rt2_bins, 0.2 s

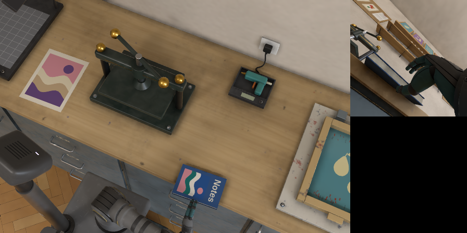R 229 -259 877, 99 9 -12, 12 1 99, 46, tips 13 10 104, 18 68 105, 4 69 105. Camera -242 -388 2645, 40 18 -90, 42 -91 1

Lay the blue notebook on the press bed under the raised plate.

0 144 129 126 128 128 128 109 128 128 128 128 128 128 128 128 128
